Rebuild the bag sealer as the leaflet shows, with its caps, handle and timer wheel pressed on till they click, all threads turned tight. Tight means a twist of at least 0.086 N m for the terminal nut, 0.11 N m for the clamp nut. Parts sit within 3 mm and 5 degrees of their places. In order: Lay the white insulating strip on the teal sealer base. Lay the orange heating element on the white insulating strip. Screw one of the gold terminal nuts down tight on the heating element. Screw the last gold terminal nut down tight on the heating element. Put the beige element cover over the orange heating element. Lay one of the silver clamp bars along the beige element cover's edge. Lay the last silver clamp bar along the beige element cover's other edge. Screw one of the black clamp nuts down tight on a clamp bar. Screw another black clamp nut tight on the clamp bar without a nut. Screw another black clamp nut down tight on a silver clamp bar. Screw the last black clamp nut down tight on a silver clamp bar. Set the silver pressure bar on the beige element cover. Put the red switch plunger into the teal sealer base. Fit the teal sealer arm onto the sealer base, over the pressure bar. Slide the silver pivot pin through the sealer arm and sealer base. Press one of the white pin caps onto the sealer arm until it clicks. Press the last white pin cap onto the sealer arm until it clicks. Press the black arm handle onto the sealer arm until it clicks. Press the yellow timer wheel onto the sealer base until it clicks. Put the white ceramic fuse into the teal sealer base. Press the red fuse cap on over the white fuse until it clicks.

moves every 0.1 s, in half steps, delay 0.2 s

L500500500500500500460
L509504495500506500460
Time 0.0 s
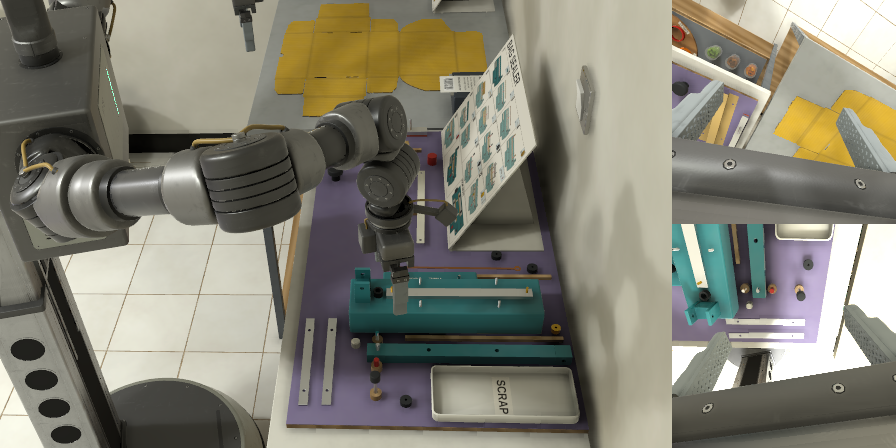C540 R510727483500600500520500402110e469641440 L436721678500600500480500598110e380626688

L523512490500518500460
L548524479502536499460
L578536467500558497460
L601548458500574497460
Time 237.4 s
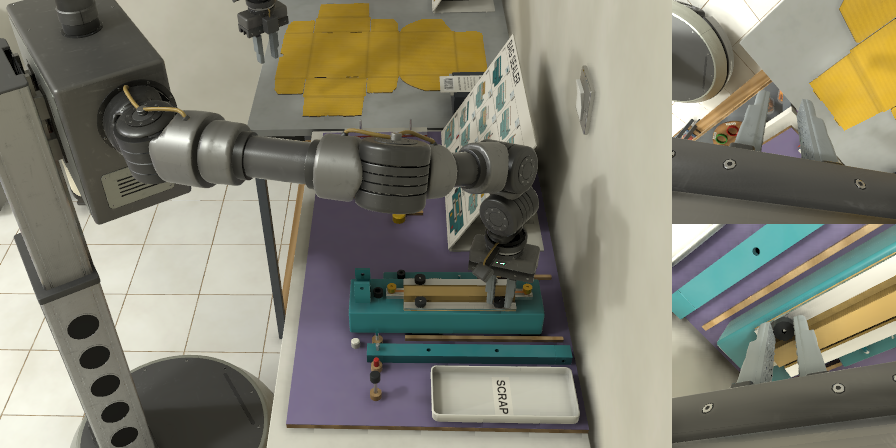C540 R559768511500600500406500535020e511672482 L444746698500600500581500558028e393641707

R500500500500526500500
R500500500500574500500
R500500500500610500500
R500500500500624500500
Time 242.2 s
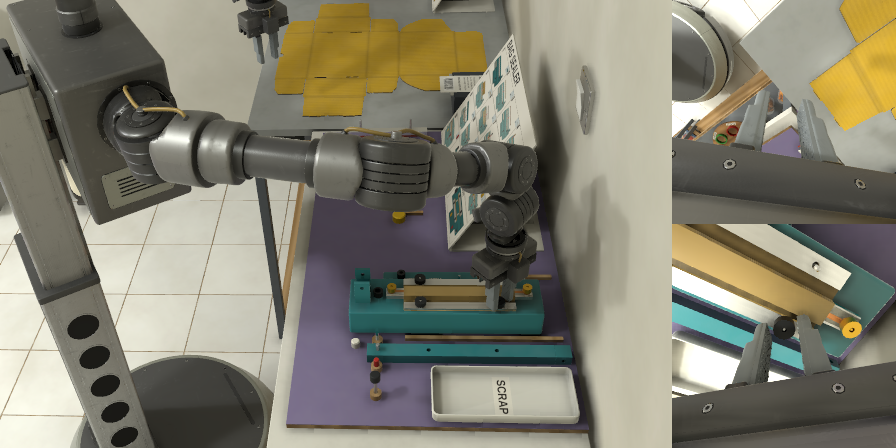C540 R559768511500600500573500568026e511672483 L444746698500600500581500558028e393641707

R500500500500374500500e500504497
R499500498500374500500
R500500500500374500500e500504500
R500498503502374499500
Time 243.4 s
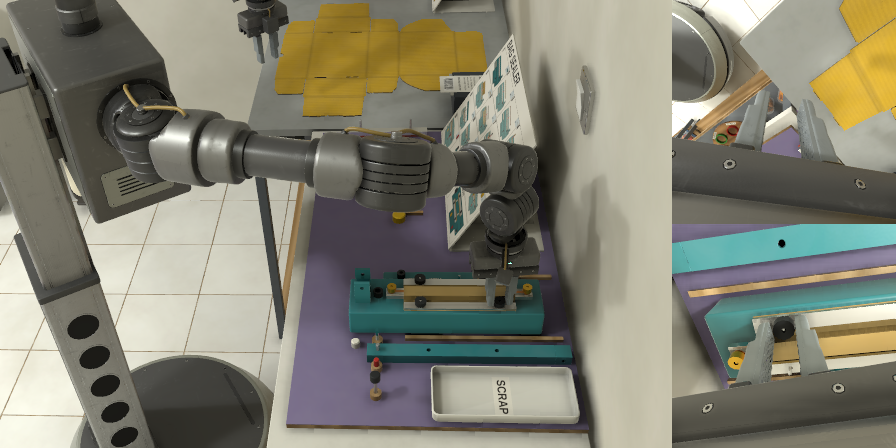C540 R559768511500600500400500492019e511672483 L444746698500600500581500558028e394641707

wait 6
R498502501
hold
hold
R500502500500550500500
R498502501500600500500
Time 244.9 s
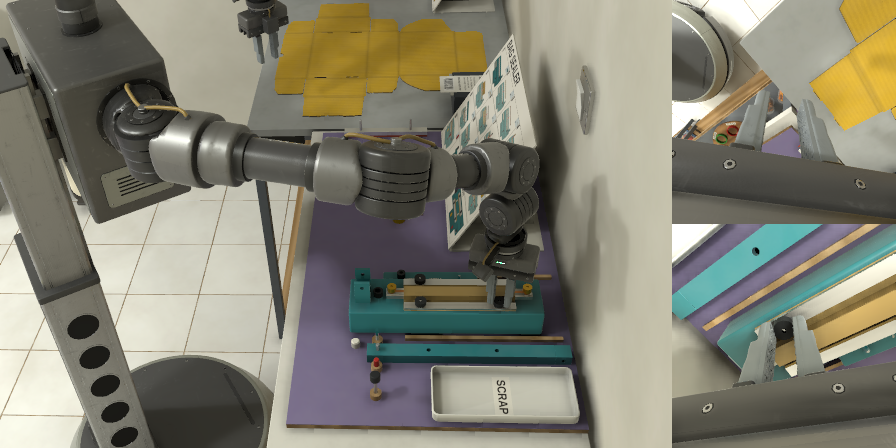C540 R559768511500600500411500546019e511675482 L444746698500600500581500558028e394641707

R500502500500628500500e500506500
R500502500501628502500
R500502500500626500500e501498502
R500502500500626500500
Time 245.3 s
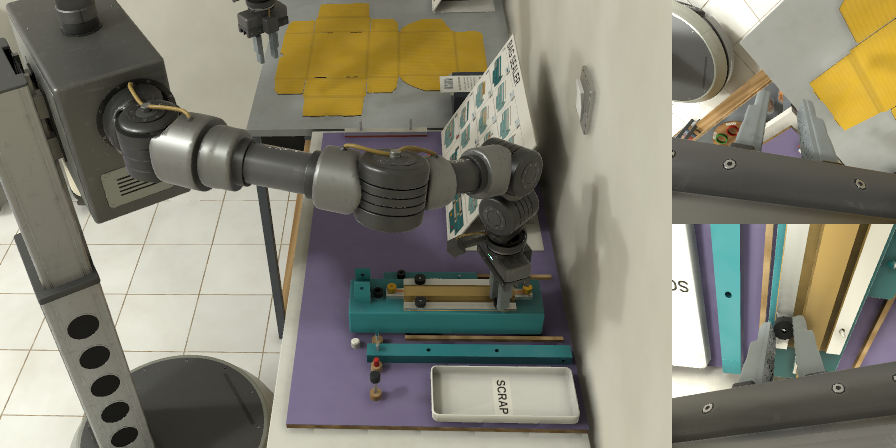C540 R559768511500600500480500598019e510678481 L444746698500600500581500558028e394641707

R500502500500626500500e500500500
R500502500500626500500
R500502500500628500500e498496501
R499500498500626500500
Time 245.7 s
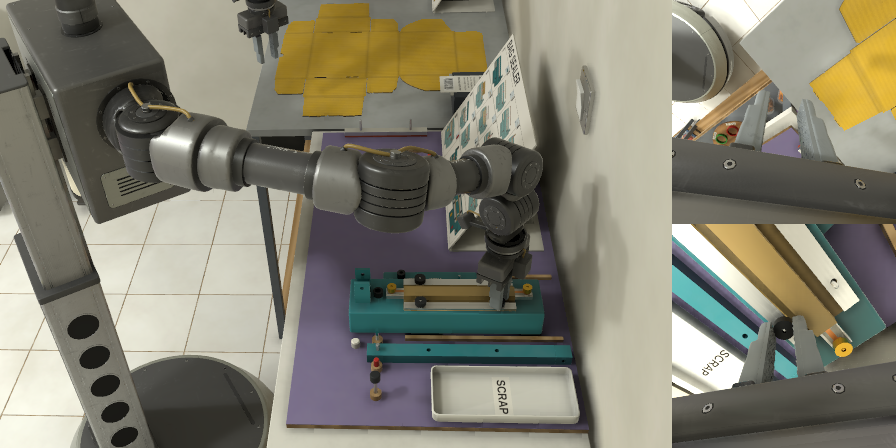C540 R559768511500600500564500577019e510678481 L444746698500600500581500558028e394641707

R499500498500626500500e499498498
R499500498501628502500e499500498
R499500498501628502500e501494502
R499500498500628500500
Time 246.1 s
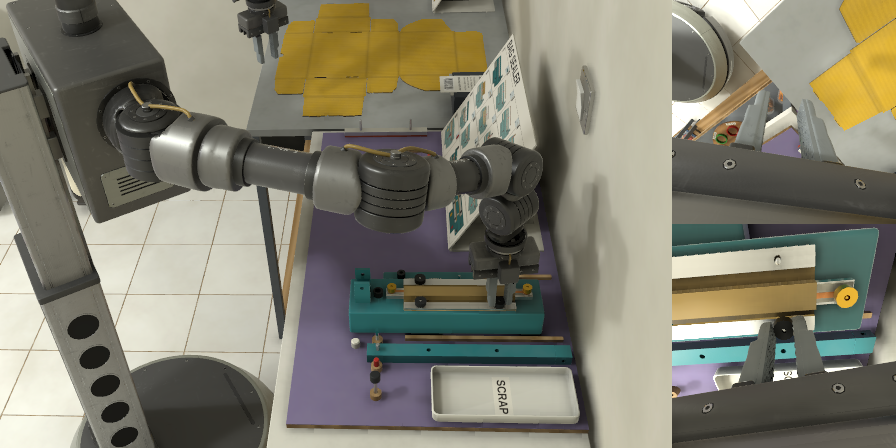C540 R559768511500600500600500499019e510678481 L444746698500600500581500558028e394641707

R499500498500628500500e502500499
R500500500500628500500
R500500500500628500500e501498502
R500500500501628502500
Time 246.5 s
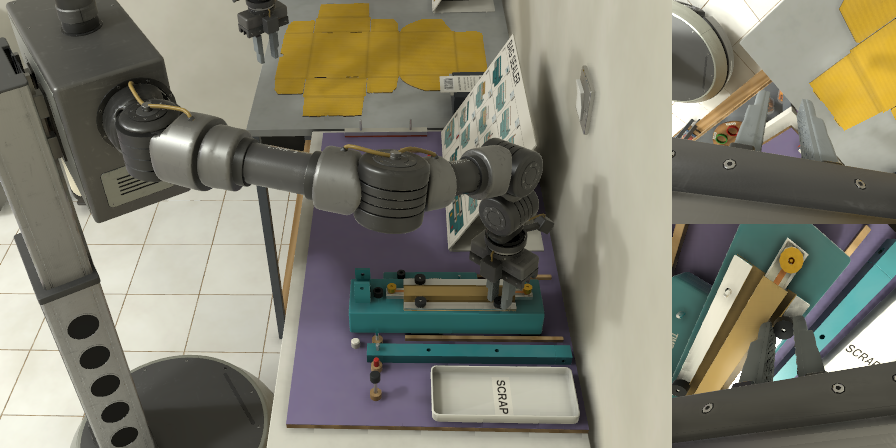C540 R559768511500600500561500421019e510678480 L444746698500600500581500558028e394641707

R500500500501630502500
R500500500500622500500e499512498
R499500498500578500500
R499500498500534500500
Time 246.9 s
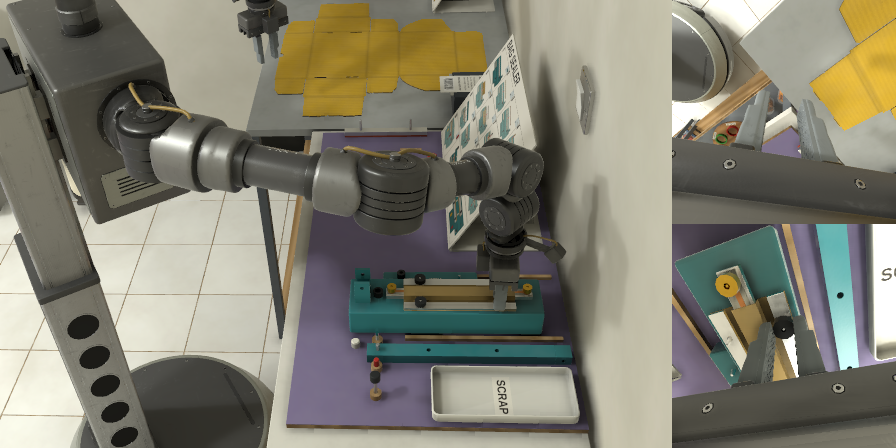C540 R559768511500600500477500403020e510680480 L444746698500600500581500558028e393641707

hold
hold
hold
hold
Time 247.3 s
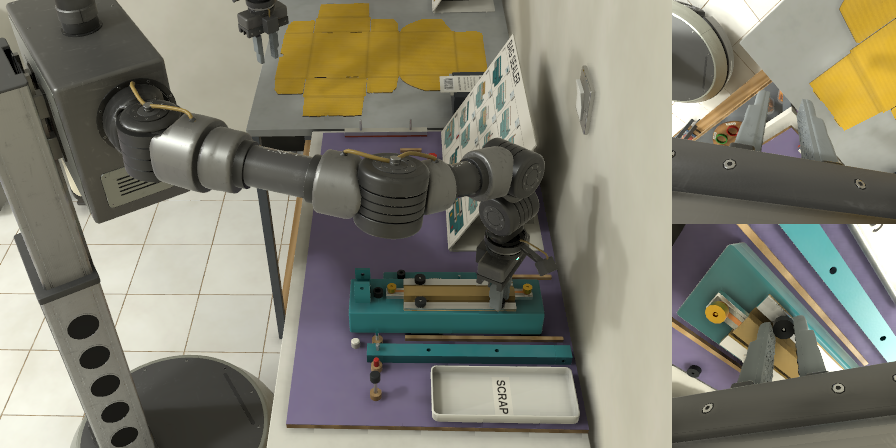C540 R559768511500600500445500416020e510680480 L444746698500600500581500558028e394641707

R500500500500502500510
R500500500500500500506
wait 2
R500490500
R500474500
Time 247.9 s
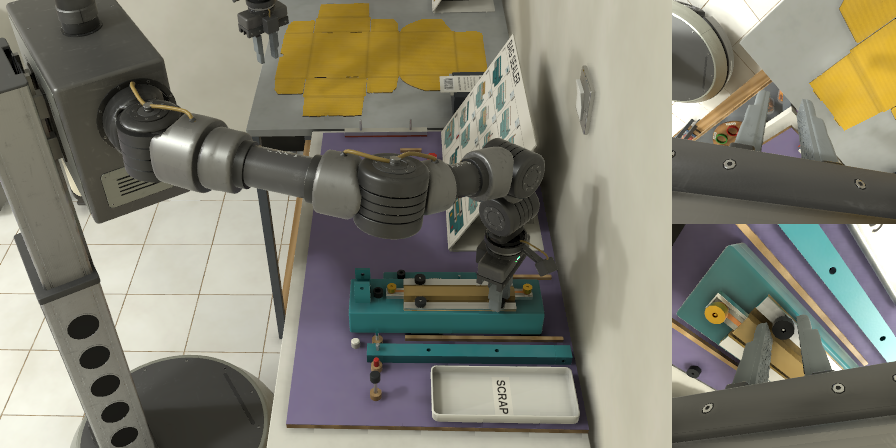C540 R559768511500600500445500416026e510680480 L444746698500600500581500558028e394641707

R503462513499482498507
R506460534496450493500e506460516 Le500500500
R512472556495420488500e509460526
R514492565495402485500e508476522
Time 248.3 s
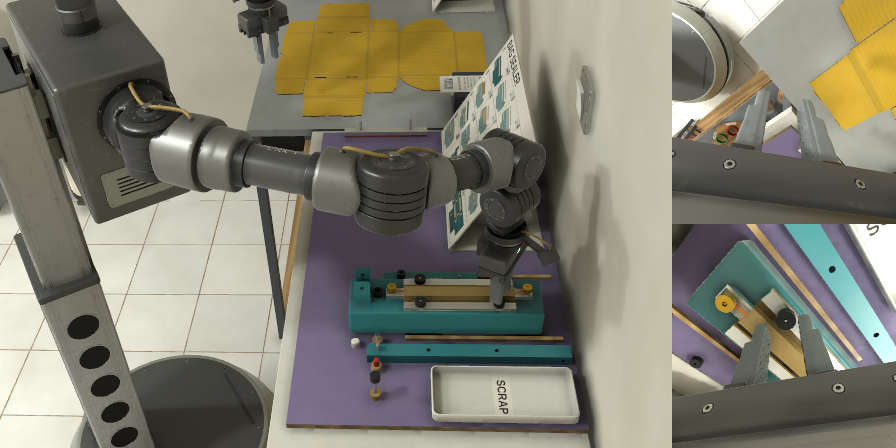C540 R559763512501600500453500412033e510678480 L444746698500600500581500558028e394641707

R514512568500396484500e506498519
R514522568503394485500
R514528568507394486500
R512530569509394487500
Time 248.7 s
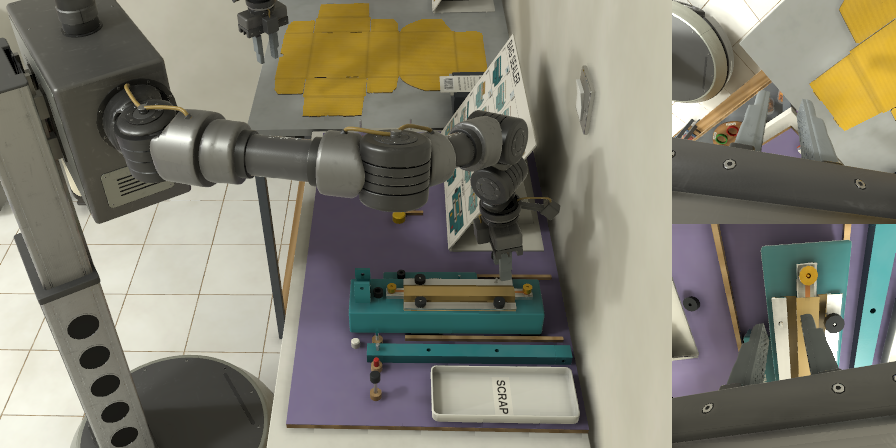C540 R562762526511599503520500402033e512673485 L444746698500600500581500558028e393641707

R511528570511394488500
R509528572514394488500
R508530570515394493500
R505530567516396494500e515516569
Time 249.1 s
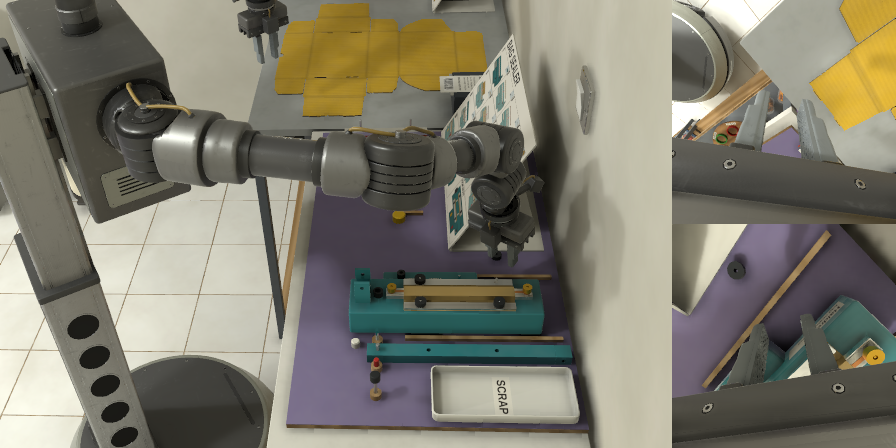C540 R564768540512598519583501444033e513676489 L444746698500600500581500558028e394641707

R504524560516410497500e513516579
R503516543511432498500e508514570
R500510524507460499500
R499502508503482500500
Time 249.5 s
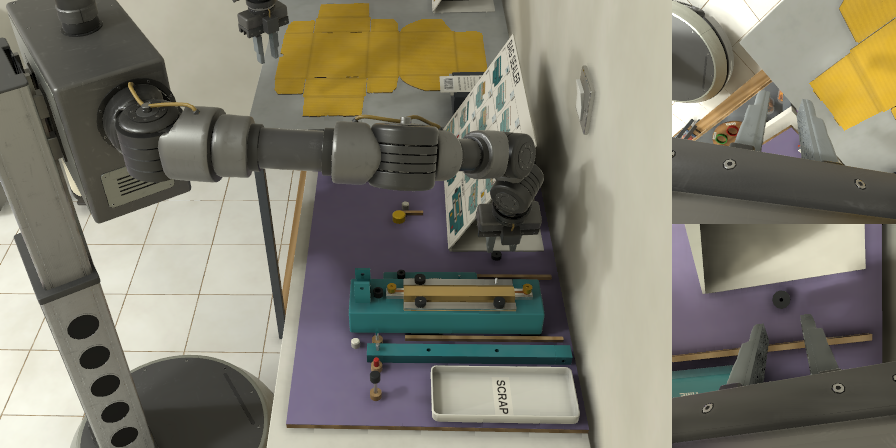C540 R565774553497594533600500508033e515679502 L444746698500600500581500558028e394641707

R500500500500496500500
R500500500
hold
R500502500
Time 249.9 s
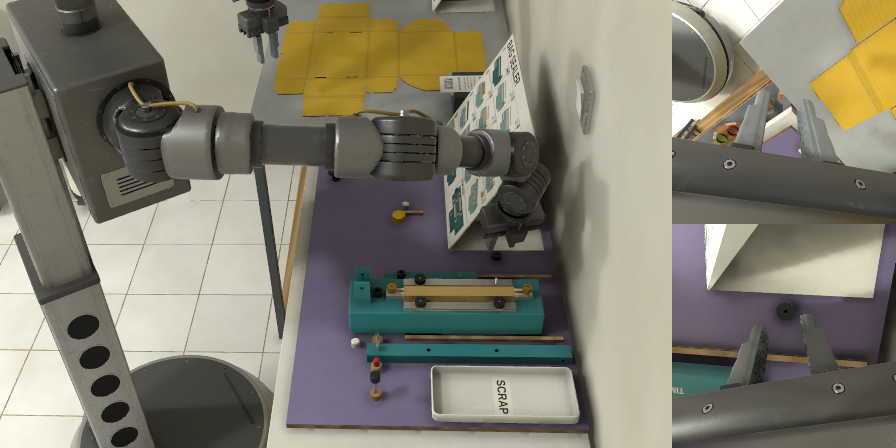C540 R565775555493594534598500521033e516681509 L444746698500600500581500558028e394641707

R500514506
R498530510
R498542513
R499544514
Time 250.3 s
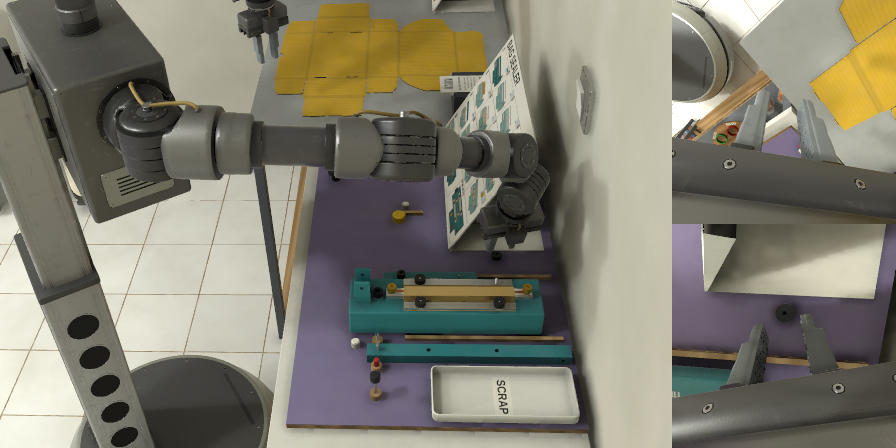C540 R565777556493594534598500521033e516682509 L444746698500600500581500558028e394641707

R499536514
R499522508
R498510504
hold
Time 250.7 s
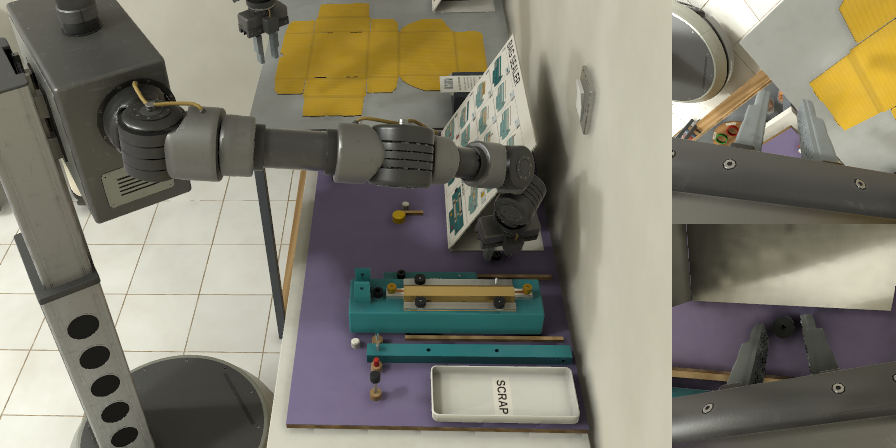C540 R565785559493594534598500521033e515688514 L444746698500600500581500558028e394641707

hold
R500500500500502500467
hold
hold
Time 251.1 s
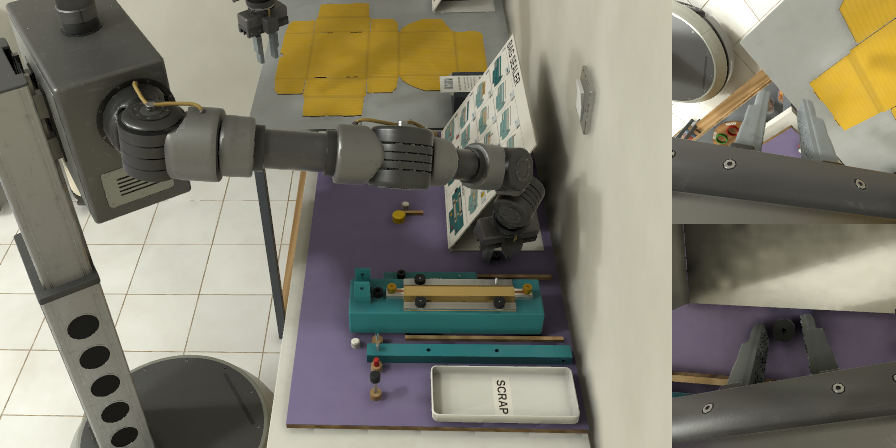C540 R565785559493594534598500521033e515690515 L444746698500600500581500558028e394641707

hold
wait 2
R500484500
R497464497499496498500
R488440484493486498500
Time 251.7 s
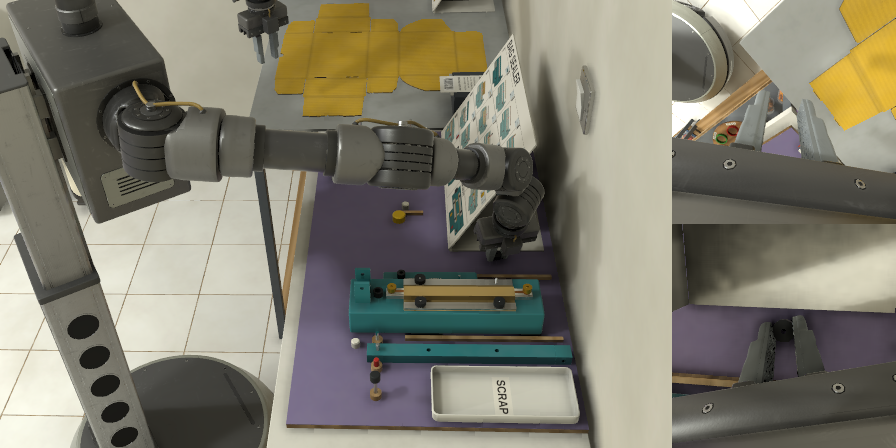C540 R565785559493594534598500520019e515690515 L444746698500600500581500558028e394641707

R473430465486470496500
R454438434475444490500e502430459
R438454410467418483500e498446443
R441466408470402481500e493456443
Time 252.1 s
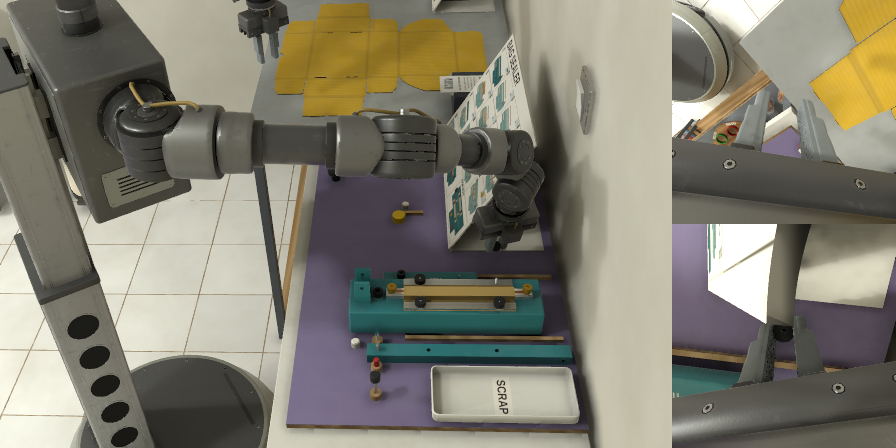C540 R563775556492595529595499530019e516679510 L444746698500600500581500558028e394641707

R453472421478398484500e491468444
R473478444491396492500e492478467
R490486464497394503500e499492490
R503488476499392508500
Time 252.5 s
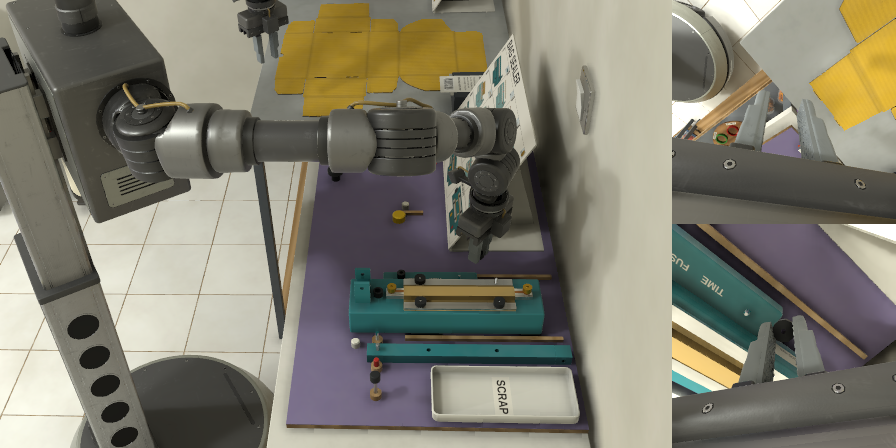C540 R552767539495600505559499581019e515670498 L444746698500600500581500558028e394641707

R507492481499396511500e506498534
R510496481498394513500e505494546
R511492482495394512500e504488557
R514490483492394512500e504490560
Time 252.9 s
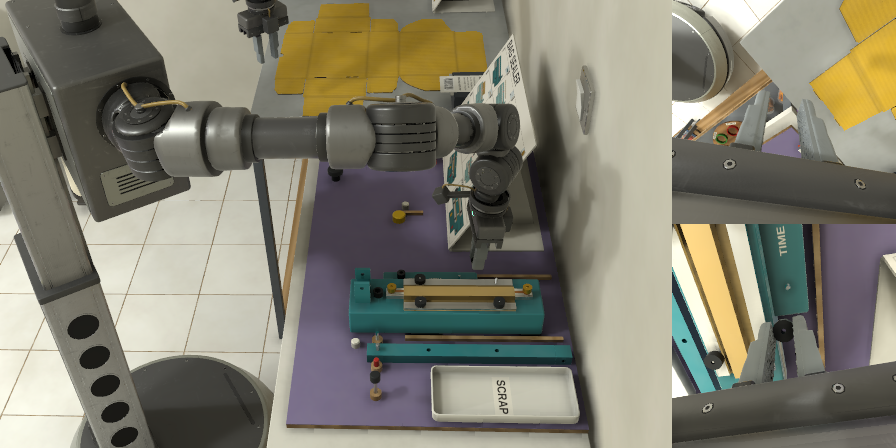C540 R551765533489599498488500599019e515668500 L444747698500600500581500558028e394641707

R514490483491394511500e502490557
R517494483487394509500e501498547
R520492483485394507500e499494530
R520494483484396503500e499490511
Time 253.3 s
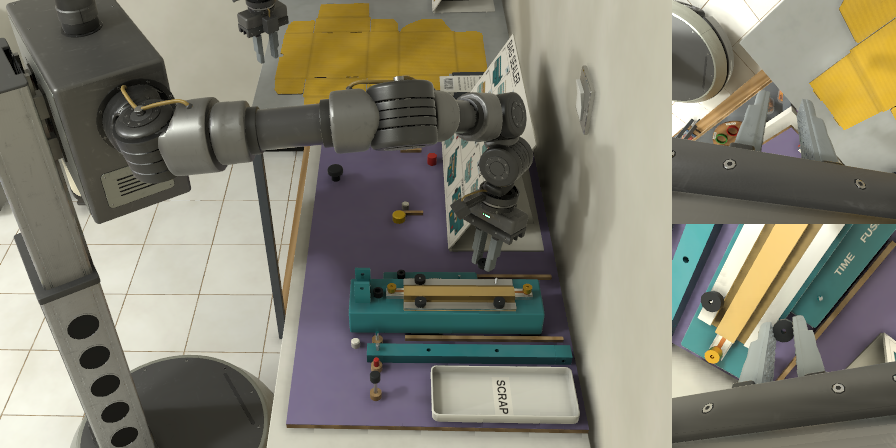C540 R554763529487598484424500564019e516666511 L444746698500600500581500558028e393641707

R521492485486400502500e498486489
R516494488489422499500e499490480
R512496492492448499500
R506498498497474500500
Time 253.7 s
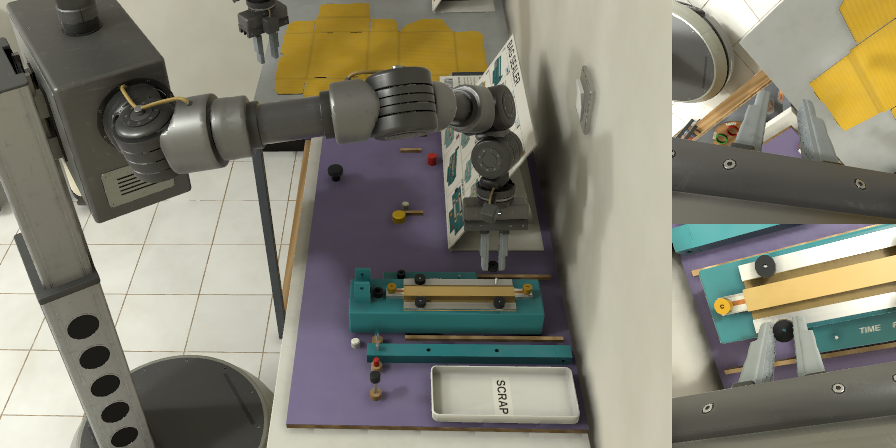C540 R558762526502595469400500495019e515665514 L444746698500600500581500558028e394641707

R501498502500490500500
hold
hold
hold
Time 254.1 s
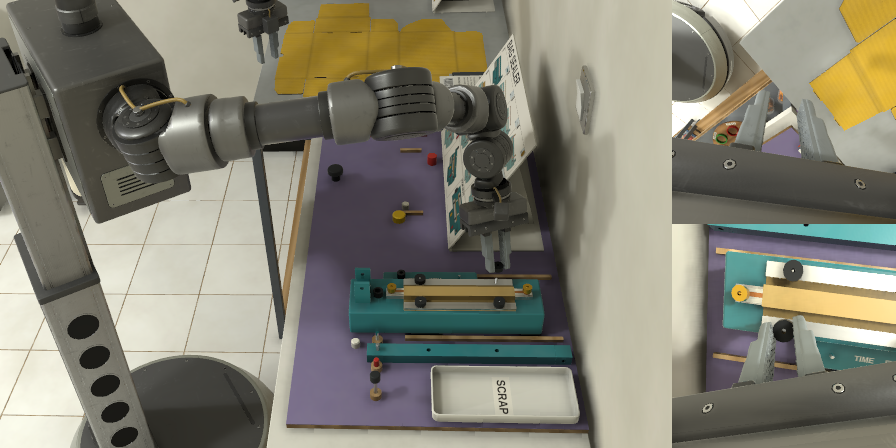C540 R560761525510594467404500471019e515663512 L444746698500600500581500558028e394641707

R500512500
R500524500
R500526500
R500520500
R498516501e502520496
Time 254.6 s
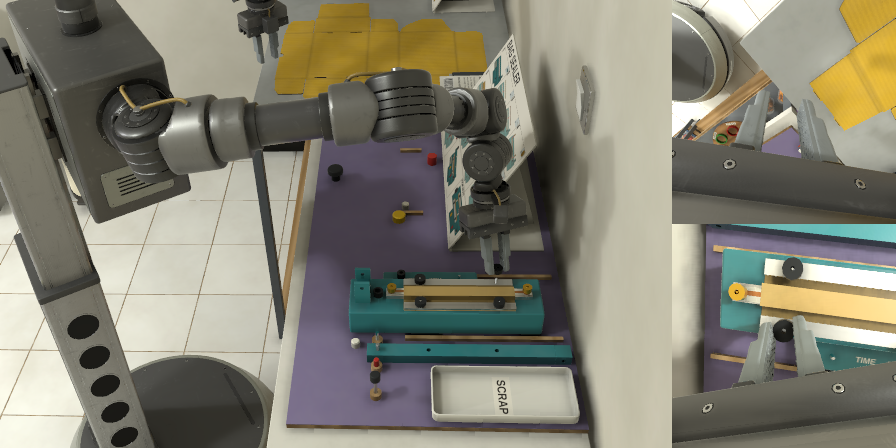C540 R559763525510594468404500471019e515665512 L444746698500600500581500558028e394641707

R498512501e502520496
R500514500e502520499
R500516500
R500510500
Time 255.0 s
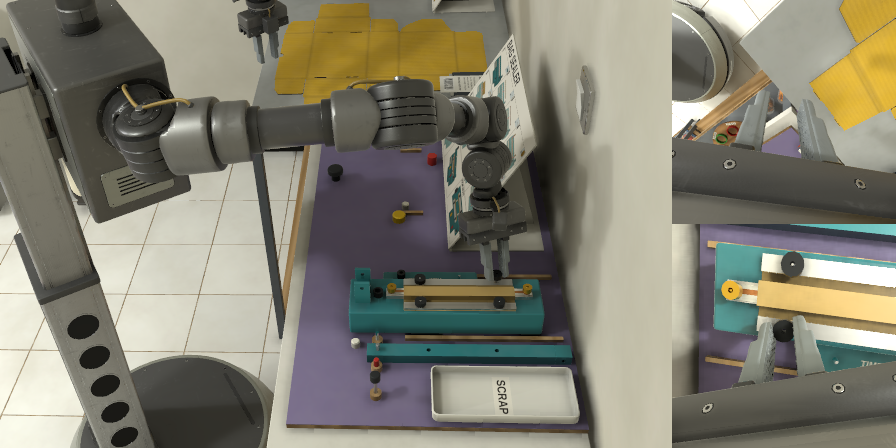C540 R559767525510594467404500471019e516669512 L444746698500600500581500558028e394641707

hold
hold
R500502500500500500510
R500502500500500500507
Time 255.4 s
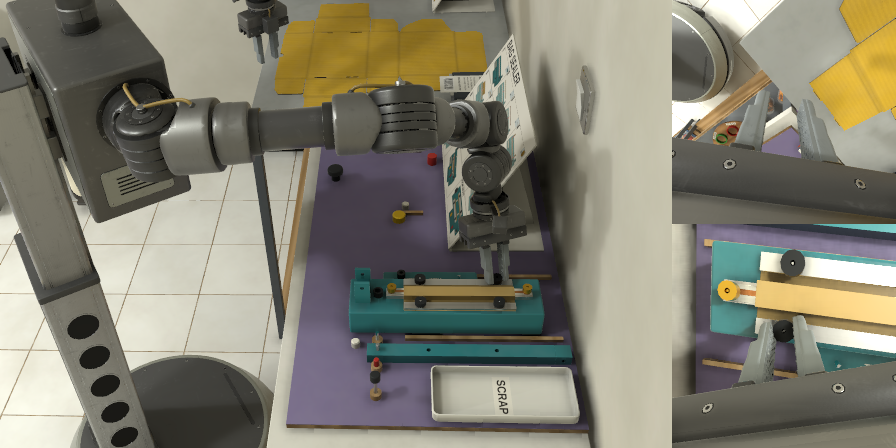C540 R560769525510594467404500471019e516670513 L444746698500600500581500558028e394641707

hold
R500502500
R500496500503500500500
R498488501507500502500
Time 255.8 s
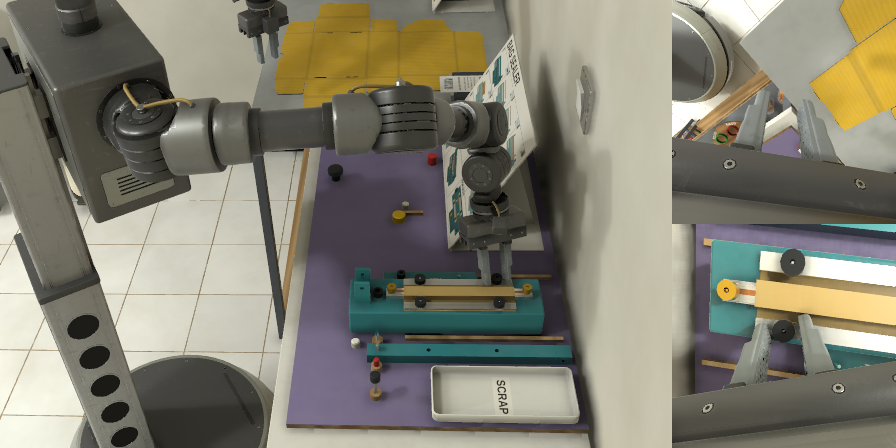C540 R560769525510594467404500471029e516671513 L444746698500600500581500558028e394641707

R498484501519500507500
R497486500537500513500
R499488498546500513500e490502406
R502490499539500511500e490512418
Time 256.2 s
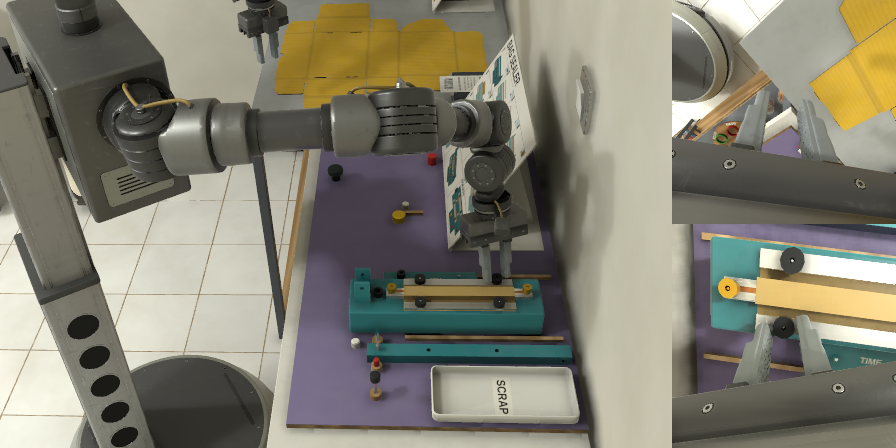C540 R559767525507597476404500471026e516669509 L444747698500600500581500558028e394641707

R502496499525500507500e492512451
hold
hold
R500496503
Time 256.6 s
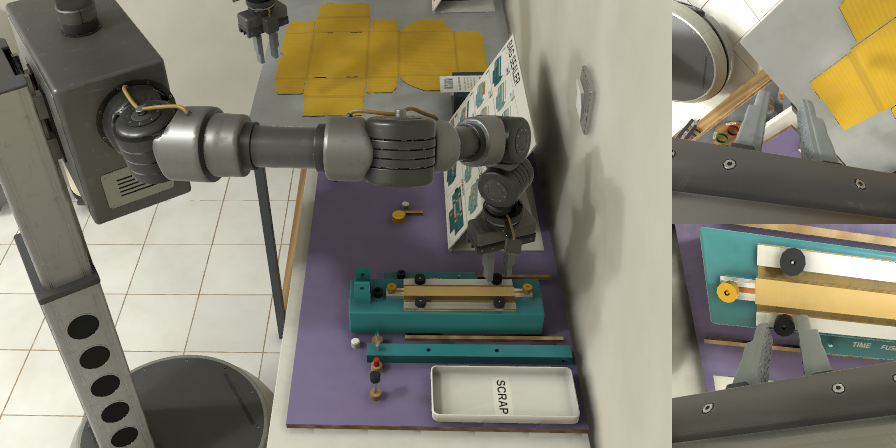C540 R559766525500600500404500471026e514670494 L444746697500600500581500558028e394641707

hold
hold
hold
hold
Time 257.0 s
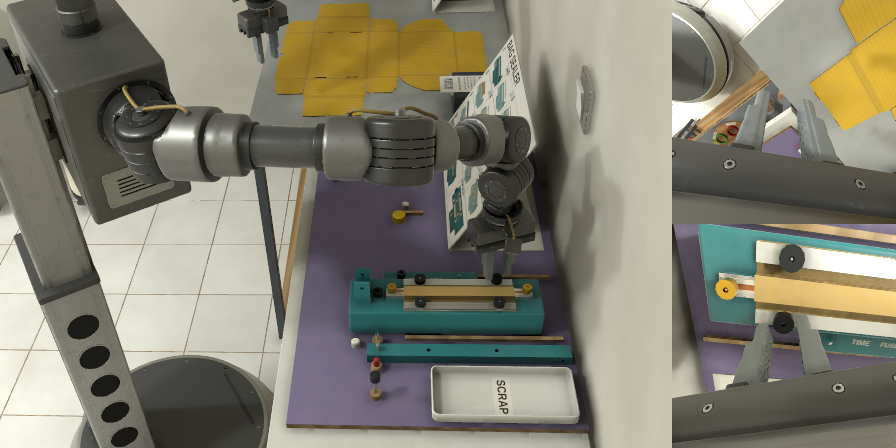C540 R559765525500600500404500471026e514670493 L444746698500600500581500558028e393641707

R500500500
hold
hold
R499500498500452500500
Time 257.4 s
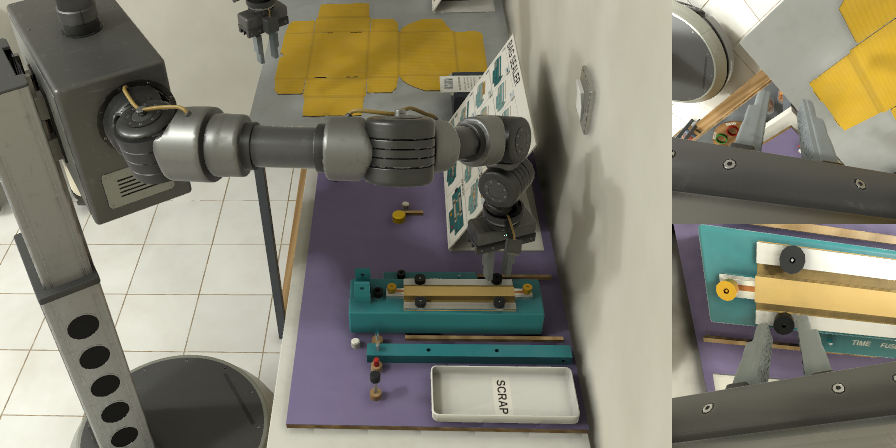C540 R559766525500600499404500471026e514670493 L444746698500600500581500558028e393641707

R499502498501412502500
R500510500503428500500
R498518501500472500500
R500516500
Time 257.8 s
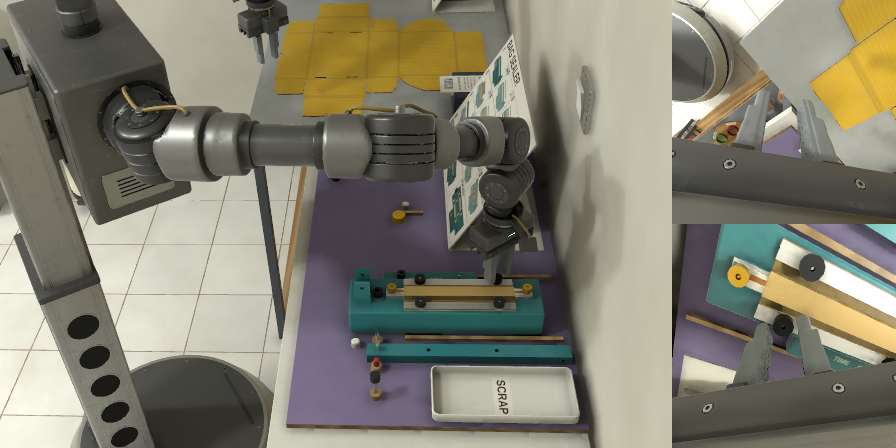C540 R559766525500600500422500438026e514669494 L444746698500600500581500558028e393641707

R501506502500500500474
hold
hold
R499500498
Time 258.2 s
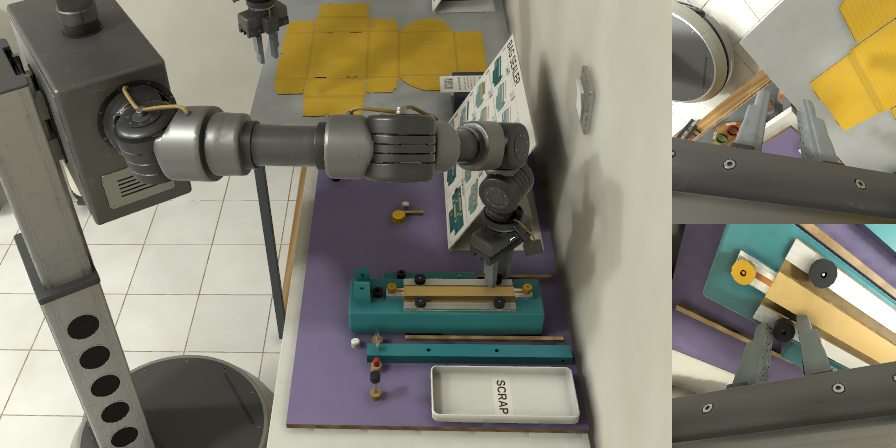C540 R559769525500600500425500434025e514670495 L444746698500600500581500558028e393641707

hold
hold
R499500498500550500500
R499500498500600500500
R499500498500626500500
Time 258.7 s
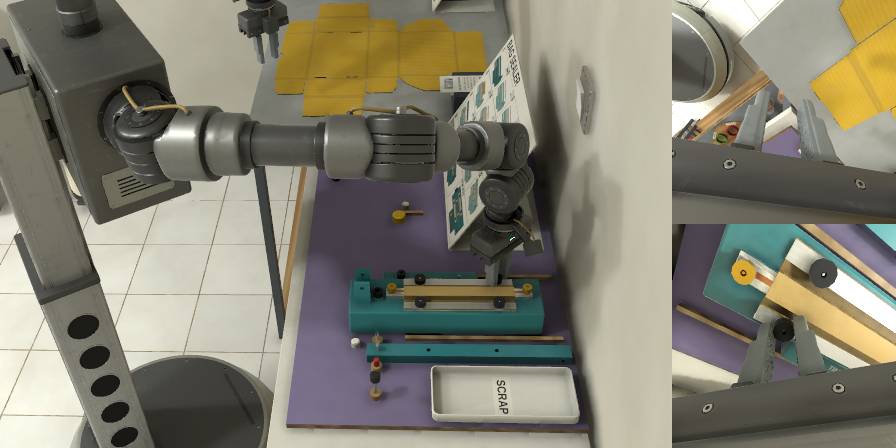C540 R560768525500600500424500436020e514670494 L444746698500600500581500558028e393641707

R500500500500626500500
R500500500500626500500
R500500500500626500500
R500500500500626500500
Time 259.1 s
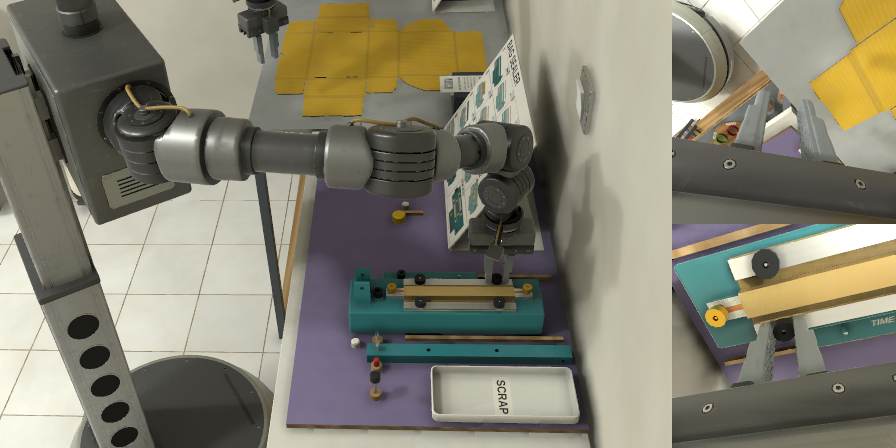C540 R559769525500600500401500517020e514674493 L444746698500600500581500558028e393641707

R500500500500626500500e499506498
R500500500500626500500
R500500500500626500500e498496501
R502500499500626500500
